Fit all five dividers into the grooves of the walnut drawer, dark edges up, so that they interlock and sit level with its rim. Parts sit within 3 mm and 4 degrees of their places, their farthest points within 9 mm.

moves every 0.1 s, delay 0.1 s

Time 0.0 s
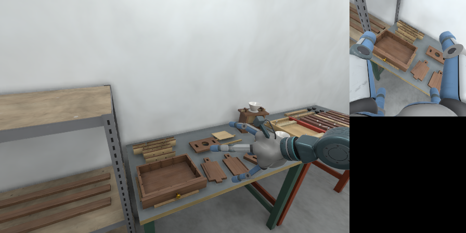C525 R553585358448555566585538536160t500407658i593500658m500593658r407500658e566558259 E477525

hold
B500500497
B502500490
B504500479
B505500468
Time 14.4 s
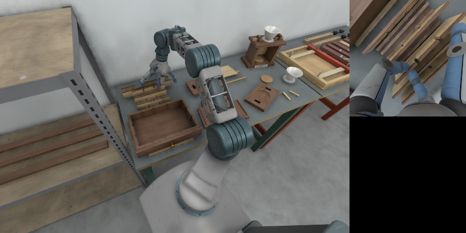C554 R477653418482598493461500592000t500492656i611500649m500509657r389500649e524580364 E470554

R500459497500502500500
R501471492500504499500i499500500r501500501
R503484483499510500500i503500498r497500498
R504494472499517501500e518488470
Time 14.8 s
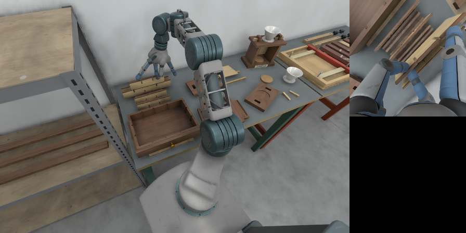C554 R478638415482598494466500594000t500492656i605500653m500509657r394500653e524570362 E470554

R506498461500522500500i498500501e523487455
R506499454500526500500i498500501
R506499451500528501500
R506500450500529501500i498500501
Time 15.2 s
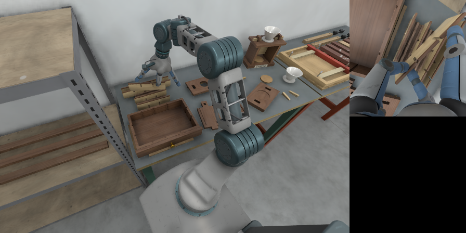C554 R480637399481598500500500600000t500492656i605500652m500509657r392500651e532564345 E470554

R506500449500529501500i497500501
R505500449500529501500
R506500450499529500500i497500502
R506499450499529500500i495500502
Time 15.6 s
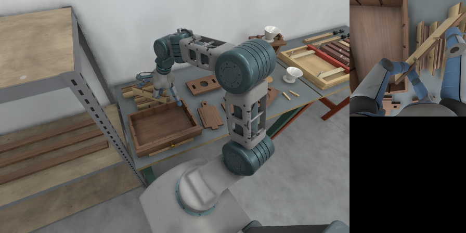C554 R483637378481598510543499590000t500492656i603500653m500509657r391500651e540554322 E470554

R506500450500529500500
R505500450500529500500i498500501m500459463
R505503453499528500500i498500501
R505507457499525500500
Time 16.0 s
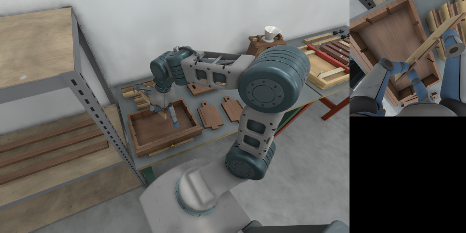C554 R486637357487598517577499563000t500492656i599500655m500509657r391500651e547549305 E470554

R504512465500520500500e509497494
R503514476500514500500e505498503
R501513488499508500500e500499506
R500509495499504500500e498500506
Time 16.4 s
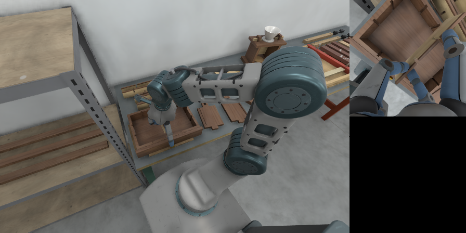C554 R488642343492598520591499541000t500492656i598500656m500509657r391500651e551548301 E470554

R500504498
hold
hold
R499501500
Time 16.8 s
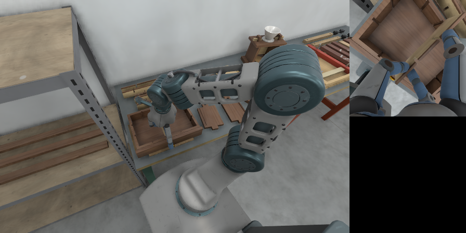C554 R488644343492598520592500538000t500492656i598500656m500509657r391500651e551548303 E470554

R499502500
R500505500e498499506
R500508500500499499500e497499507
R500510500
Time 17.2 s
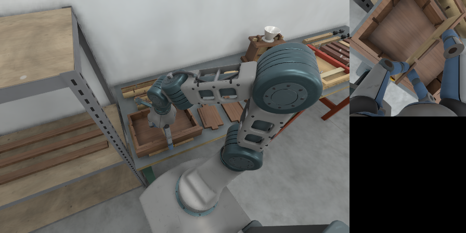C554 R488646343492598520592500539000t500492656i598500656m500509657r391500651e551548304 E470554

R500510499
R500510500498500499500
R500509501496500499500
R500507501496500499500
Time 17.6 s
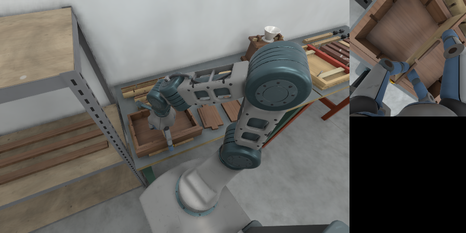C554 R488650343494598518592499539000t500492656i598500656m500509657r391500651e548548306 E470554

R500505500497500499500
R500503500497500499500
R500502500498500499500
hold
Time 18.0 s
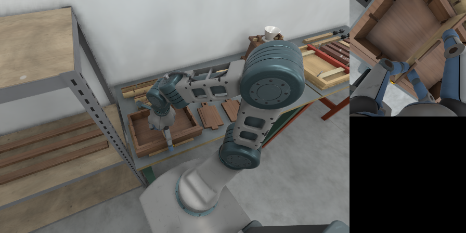C554 R488651343494599515592499539000t500492656i598500655m500509657r391500651e546548307 E470554

hold
R500503500
R500505500t500527480m500459462
R500509500498500499500
R500514500
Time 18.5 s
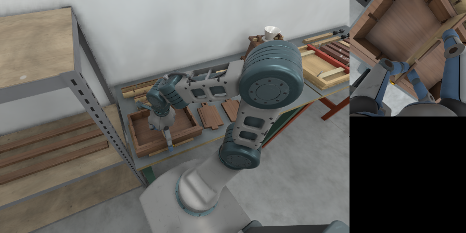C554 R487652343494599515592499539000t500492656i598500655m500509657r391500651e546548307 E470554

R500517500
R500518500
R500518500498500499500
R500516500
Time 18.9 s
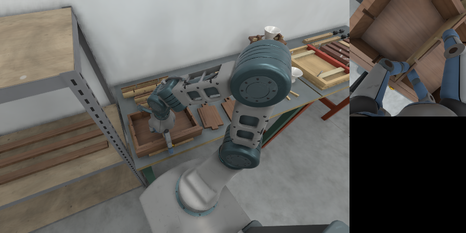C554 R487658343495599515592499539000t500492656i599500655m500509657r391500651e542549309 E470554

R500512500
R500508500
hold
hold
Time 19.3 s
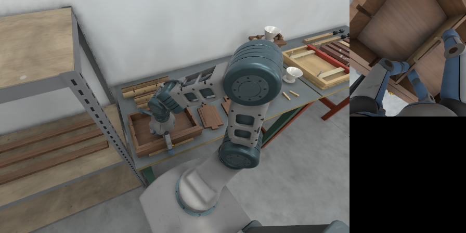C554 R487661343495599515592499539000t500492656i599500655m500509656r391500651e539549310 E470554

R500502500t500521486m500466473
R500501500498500499500t500507496i499500500m500487493
R500500500t500499500i501500500m500501500
R500497500t500497500i500500501m500503500
R500486500t500497499i500500501m500503499
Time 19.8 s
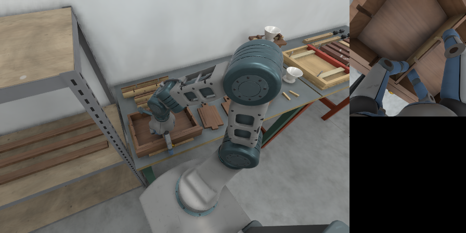C554 R488661343496599514592499539002t500489657i599500655m500511657r391500651e539549310 E470554

R500474500499499500500t500498499i499500500m500502499
R499472502i501500499r499500499
R498477506499497500500t500498501i513500492m500502501r492500494
R495487515499492499500i518500488m500502501r493500495
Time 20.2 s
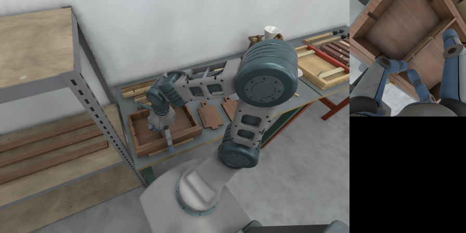C554 R487651344495599513592499540007t500487656i599500655m500513656r391500650e544548308 E470554

R492495524499486499500t500498501i518500488r494500495
R489500534499480499500i514500490r494500495
R486500542499476499500i509500493r493500494
R485500546499474499500i506500495r492500493
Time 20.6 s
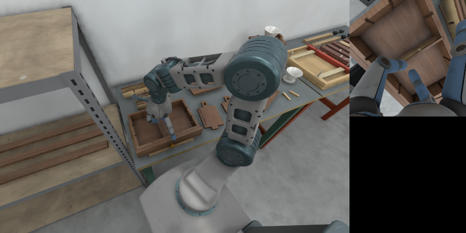C554 R484649355494599509579499561010t500485657i619500643m500514657r383500644e541549313 E470554

R485500547499473499500m500501500
R485500547499473498500i502500498
R484500547499473498500
R484501547500473498500
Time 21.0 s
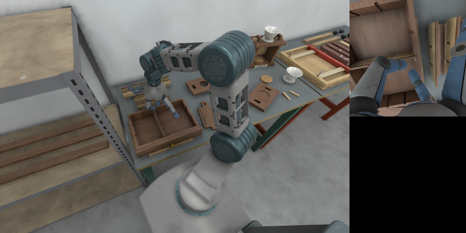C554 R477649375494600504549500587011t500485657i623500639m500515657r377500638e530552326 E470554

R484501546500473498500e477518533
R484500546500473498500e477522534
R484500546500474498500
R484500547501474498500
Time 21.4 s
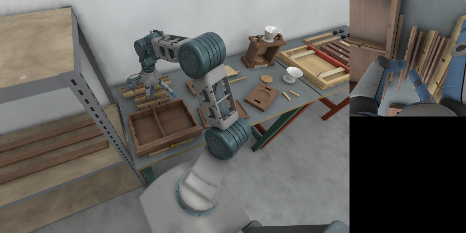C554 R470649395496600500511500599011t500485657i624500639m500515657r376500638e519560342 E470554

R484501546501473498500
R485502542501475498500
R487504537501479499500
R490508527502484499500
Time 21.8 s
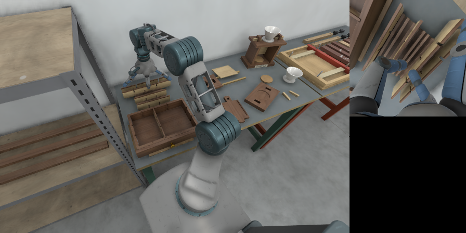C554 R463650414499600499473501596011t500485657i624500638m500515657r376500638e508570356 E470554

R494512517502490499500
R496510508
R498506503501499500500
R500502500
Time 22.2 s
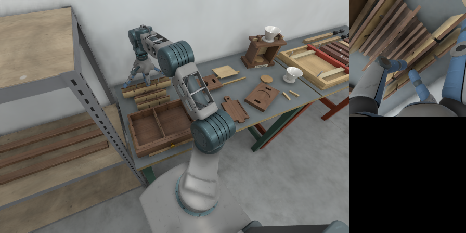C554 R461654420500600500461500592011t500485657i624500638m500515657r376500638e502577362 E470554

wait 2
R500500500
hold
R500502500
R500505501
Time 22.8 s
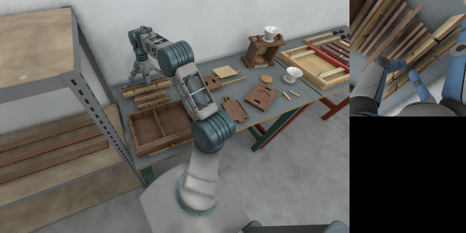C554 R461654420500600500461500592011t500485657i624500638m500515657r376500638e502577362 E470554

R500511501
R500515500
R500513499
R500507500
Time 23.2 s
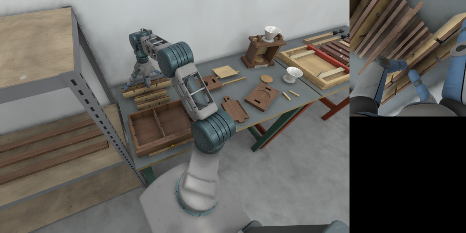C554 R461658420500600500461500592011t500485657i624500638m500515657r376500638e502578363 E470554

R500503500
hold
hold
hold
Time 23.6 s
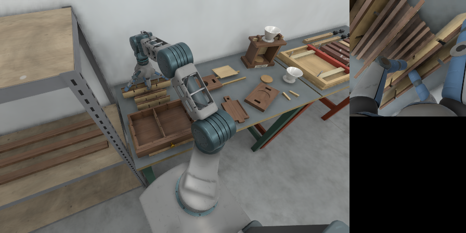C554 R461660420500600500461500592011t500485657i624500638m500515657r376500638e502579363 E470554

Rt500504500m500496500
hold
Rt500504500m500496500
Rt500504500m500495500
Rt500504500m500495500
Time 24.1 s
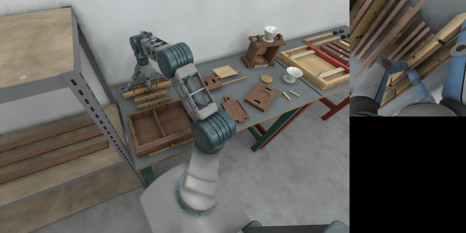C554 R461660420500600500461500592004t500489657i624500638m500512657r376500638e502579363 E470554

Rt500505497m500492495
Rt500516489i497500502m500475482r505500504
Rt500526480i494500505m500461466r507500506
R500499500t500528478i493500506m500459463
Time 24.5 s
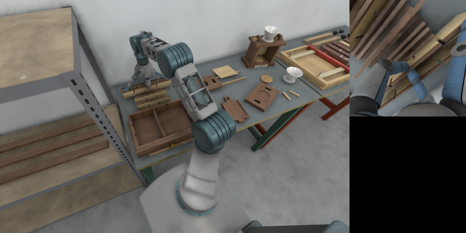C554 R461660420500600500461500592000t500491656i622500640m500510657r378500640e502579363 E470554

R500497500t500527480i493500505r507500505
R500489500i493500505m500460464r507500505
R500478500i493500505e503496497
R501468500r507500505
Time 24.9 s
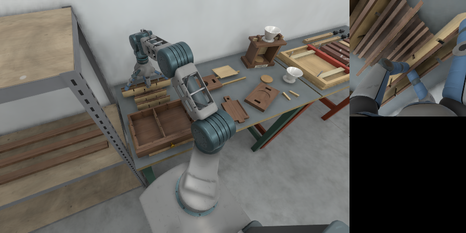C554 R461657420500600500461500592000t500492656i620500641m500509656r380500641e502578363 E470554

R501462499
R501464497
R503474492
R508486482
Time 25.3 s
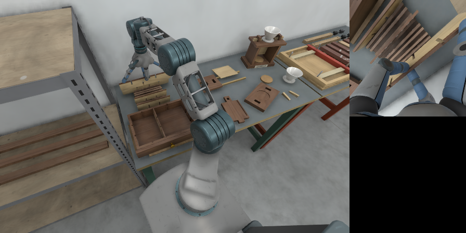C554 R461643420500600500461499592000t500492656i620500641m500509656r380500641e503574361 E470554

R512495470
R517498459
R520499452
R521499448e531480463
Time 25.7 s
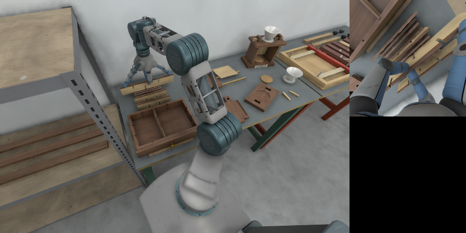C554 R467640406500600501461499592000t500492656i620500641m500509656r380500641e510566351 E470554

R521500447
R522500447
R522499448
R521499448
